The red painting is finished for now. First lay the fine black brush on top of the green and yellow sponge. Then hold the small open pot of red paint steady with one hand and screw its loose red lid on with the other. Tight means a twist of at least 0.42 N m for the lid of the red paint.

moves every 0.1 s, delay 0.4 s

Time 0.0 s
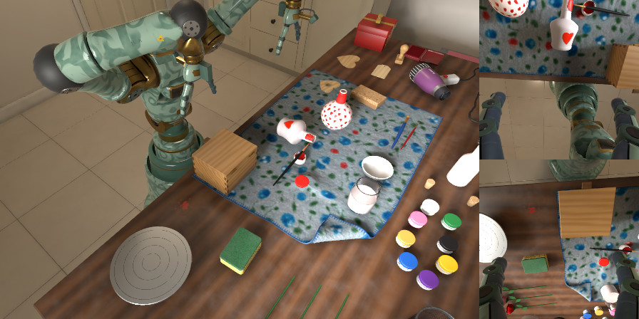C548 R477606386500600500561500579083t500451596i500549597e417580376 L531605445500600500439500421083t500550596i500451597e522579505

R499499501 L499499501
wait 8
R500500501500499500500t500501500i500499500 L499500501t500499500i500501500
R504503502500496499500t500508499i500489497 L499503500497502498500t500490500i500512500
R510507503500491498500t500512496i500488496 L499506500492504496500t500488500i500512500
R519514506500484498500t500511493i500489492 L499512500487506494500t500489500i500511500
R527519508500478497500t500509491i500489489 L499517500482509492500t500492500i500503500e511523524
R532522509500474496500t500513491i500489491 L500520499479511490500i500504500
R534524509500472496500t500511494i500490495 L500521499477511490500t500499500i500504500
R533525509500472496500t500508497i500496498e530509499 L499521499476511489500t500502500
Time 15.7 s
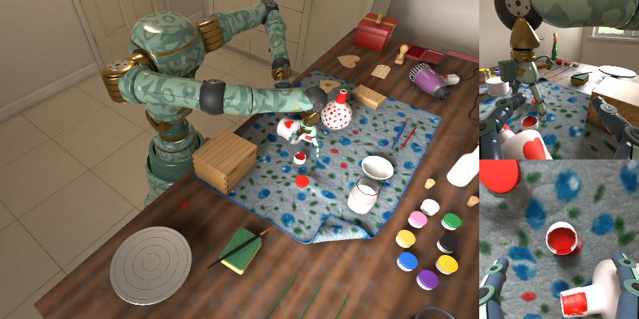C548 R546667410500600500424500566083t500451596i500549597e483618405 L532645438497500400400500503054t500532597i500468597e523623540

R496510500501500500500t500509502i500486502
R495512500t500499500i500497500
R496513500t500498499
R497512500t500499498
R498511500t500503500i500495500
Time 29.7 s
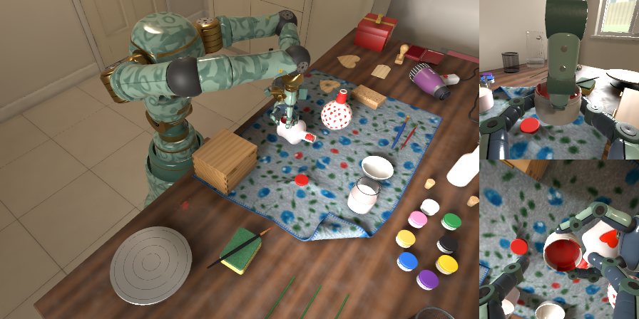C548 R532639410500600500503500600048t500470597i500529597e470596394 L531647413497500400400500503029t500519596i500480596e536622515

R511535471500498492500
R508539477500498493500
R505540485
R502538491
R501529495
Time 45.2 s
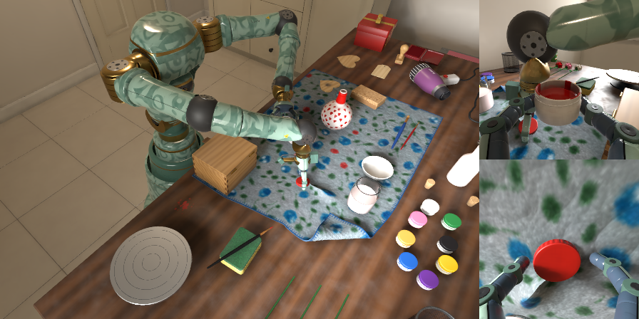C548 R544678388511599488498512599050t500470597i500530597e477621393 L531647413497500400400500503029t500519596i500480596e536622514

hold
hold
hold
hold
hold
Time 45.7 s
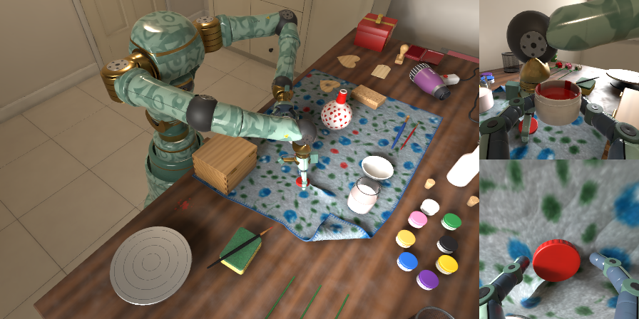C548 R544678388511599488498512599050t500470597i500530597e477621393 L531647413497500400400500503029t500519596i500480596e536622514

hold
hold
hold
hold
hold
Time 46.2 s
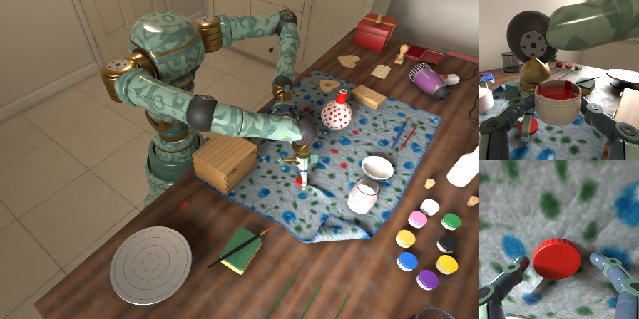C548 R544678388511599488498512599050t500470597i500531597e477621393 L531647413497500400400500503029t500519596i500480596e536622514

hold
hold
hold
hold
R498499499497501500500t500504500i500495500
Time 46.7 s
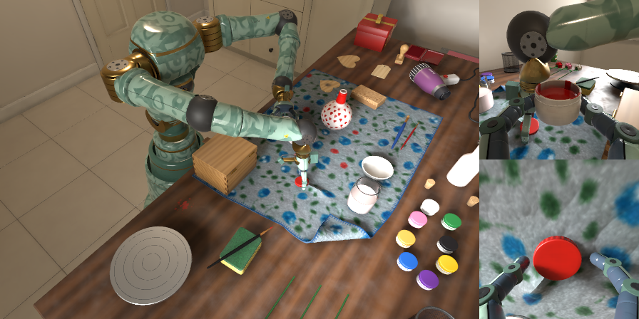C548 R544678388511599488498512599050t500470597i500531597e477621393 L531647413497500400400500503029t500519596i500480596e536622514

R498499499495501500500
Ri500495500
Rt500504500i500495500
Rt500505500i500495500
Rt500505500i500495500
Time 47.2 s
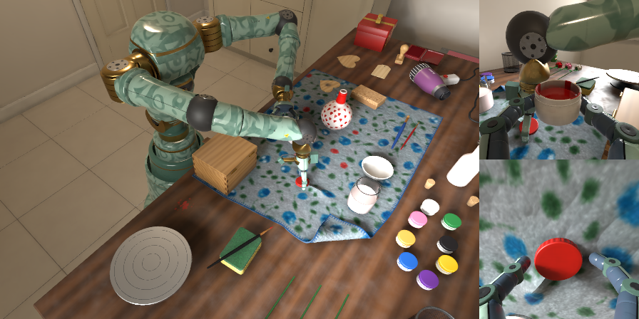C548 R544678387511598485499516599045t500473597i500528597e477620394 L531647413497500400400500503029t500519596i500480596e536622514

Rt500501500i500499500
Rt500509498i500487498
Rt500517495i500476493
Rt500522492i500470487
Ri500470487
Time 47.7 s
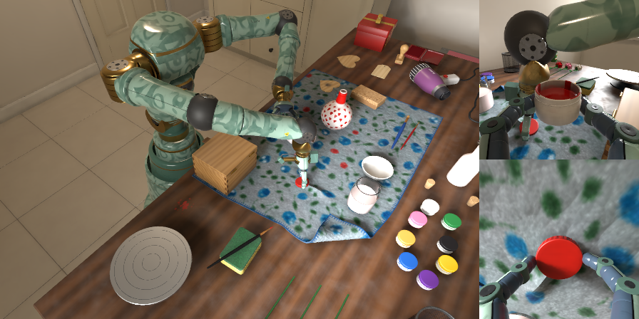C548 R544678387511598484499516599037t500476597i500524597e477620394 L531647413497500400400500503029t500519596i500480596e536622514

R498499500t500521492
hold
R498497500
R498494500
R498489501500498500500
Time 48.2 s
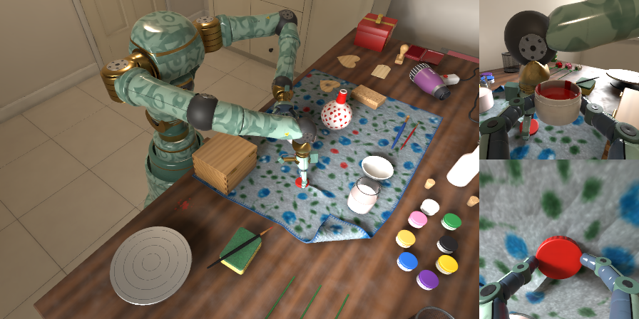C548 R544678387511598484499516599033t500478596i500522597e477620394 L531647413497500400400500503029t500519596i500480596e536622514

R497484502501497500500
R496477502502495501500
R496473503503492502500
R496471504504490502500e498486501
R496470504504490502500t500513495i500483492
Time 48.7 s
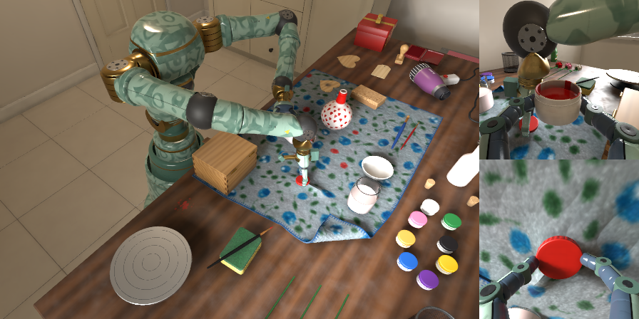C548 R544675388511598484497516599033t500478596i500522597e477619394 L531647413497500400400500503029t500519596i500480596e536622514

R496471504504491501500i500489496
R496478504503493501500t500495505i500507507
R497489502t500497504i500505506
Rt500500503i500503505
Rt500503501i500499502
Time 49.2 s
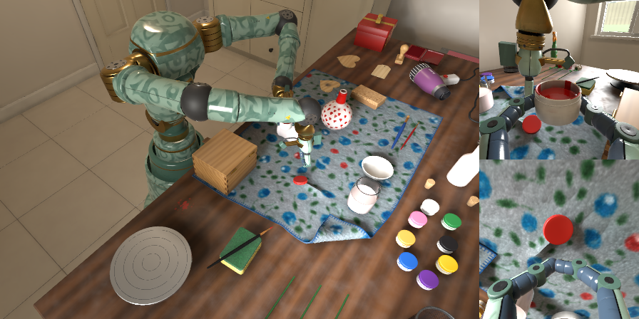C548 R543661389510599492482510598000t500495592i500501590e476612392 L531647413497500400400500503029t500519596i500480596e536622514

Rt500505500i500496500
Rt500505500
Rt500507497i500489495
Rt500513492i500479487
Rt500510494i500484491
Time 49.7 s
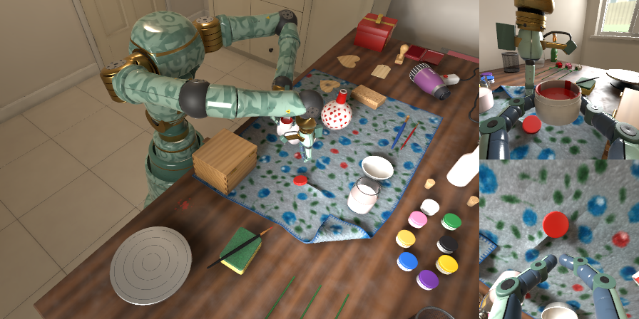C548 R543657390509599494477508597000t500494596i500504597e475609392 L531647413497500400400500503029t500519596i500480596e536622514

Rt500504499i500493497
Rt500502499
Rt500503498i500494497
hold
hold
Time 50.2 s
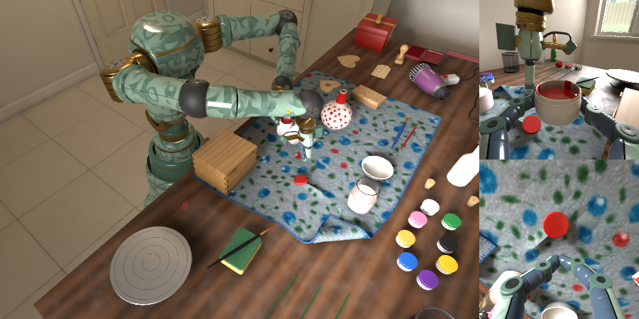C548 R543657390509599494477508597000t500497596i500503597e475609392 L531647413497500400400500503029t500519596i500480596e536622514

hold
Rt500503498
hold
hold
hold
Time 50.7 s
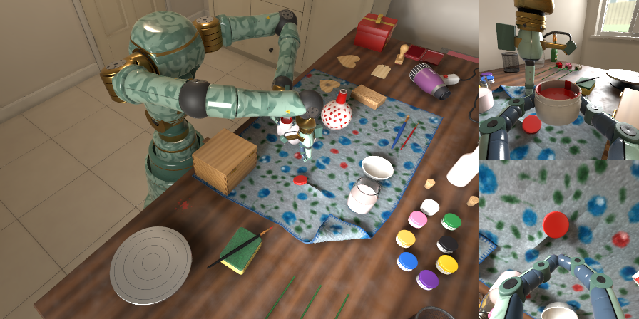C548 R543657390509599494477508597000t500495596i500503597e475609392 L531647413497500400400500503029t500519596i500480596e536622514

hold
hold
Ri500495497
hold
hold
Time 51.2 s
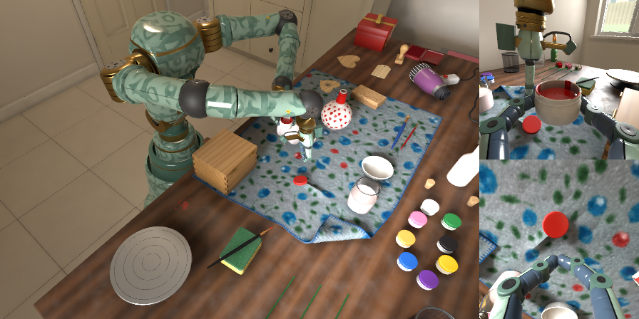C548 R543657390509599494477508597000t500495596i500502597e475609392 L531647413497500400400500503029t500519596i500480596e536622514

hold
hold
hold
hold
hold
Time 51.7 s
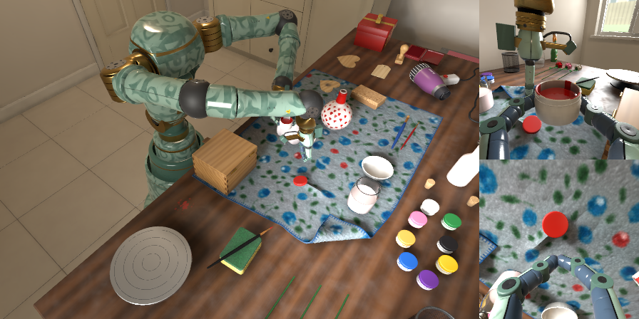C548 R543657390509599494477508597000t500495596i500503596e475609392 L531647413497500400400500503029t500519596i500480596e536622514

hold
Rt500503499
Ri500495498
hold
Rt500503498
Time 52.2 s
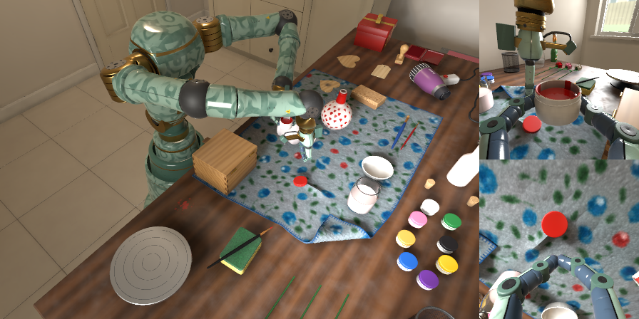C548 R543657390509599494477508597000t500495596i500503596e475609392 L531647413497500400400500503029t500519596i500480596e536622514

hold
hold
hold
hold
hold
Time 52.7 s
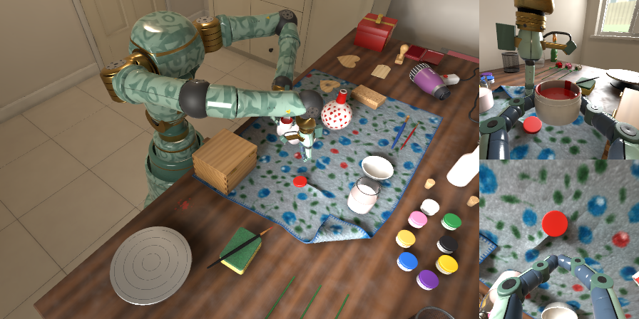C548 R543657390509599494477508597000t500495595i500503596e475609392 L531647413497500400400500503029t500519596i500480596e536622514

hold
hold
hold
hold
hold
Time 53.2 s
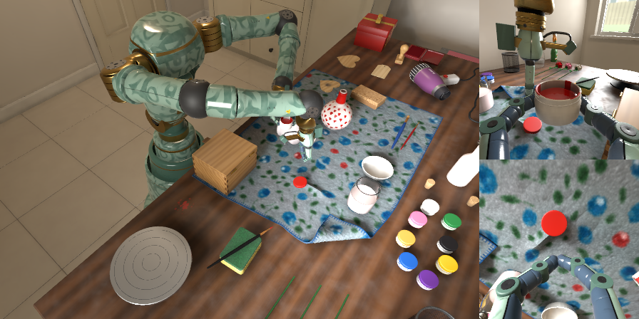C548 R543657390509599494477508597000t500495595i500503596e475609392 L531647413497500400400500503029t500519596i500480596e536622514

hold
hold
Ri500496498
hold
hold
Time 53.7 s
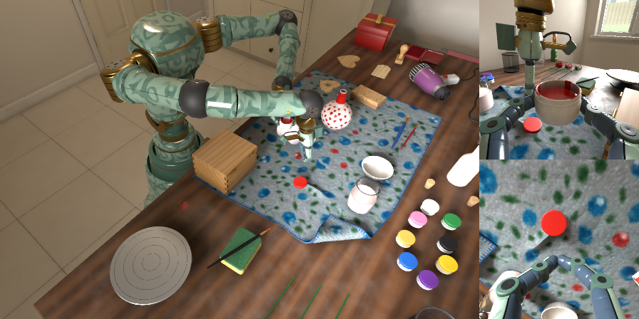C548 R543657390509599494477508597000t500495595i500503596e475609392 L531647413497500400400500503029t500519596i500480596e536622514

Rt500502499
hold
hold
Rt500503499
hold
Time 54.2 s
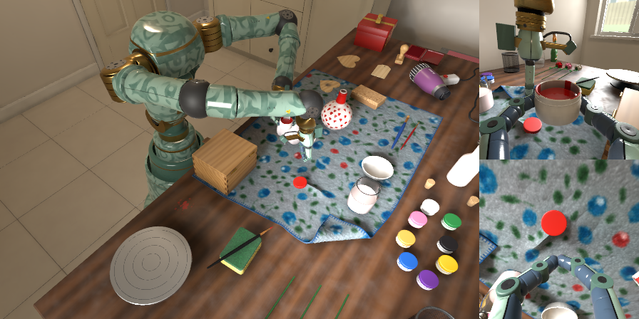C548 R543657390509599494477508597000t500495595i500503596e475609392 L531647413497500400400500503029t500519596i500480596e536622514

hold
hold
hold
hold
hold
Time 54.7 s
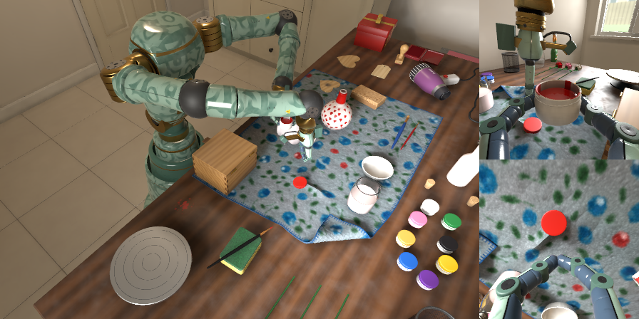C548 R543657390509599494477508597000t500495595i500503596e475609392 L531647413497500400400500503029t500519596i500480596e536622514

hold
hold
hold
hold
hold
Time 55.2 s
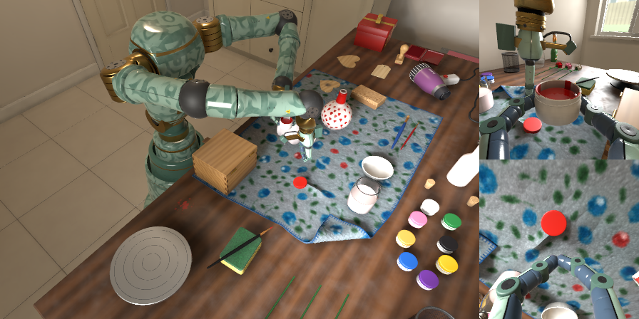C548 R543657390509599494477508597000t500495595i500503596e475609392 L531647413497500400400500503029t500519596i500480596e536622514

hold
hold
hold
hold
hold
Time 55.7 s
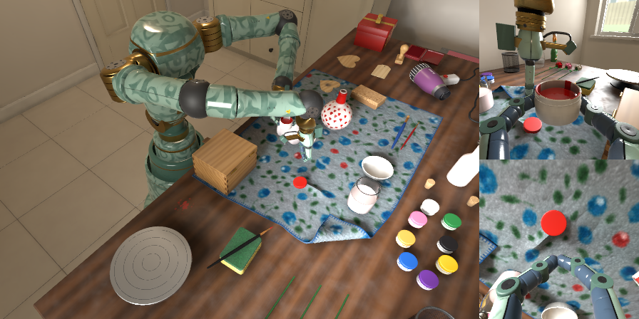C548 R543657390509599494477508597000t500495595i500503596e475609392 L531647413497500400400500503029t500519596i500480596e536622514

hold
hold
hold
hold
hold
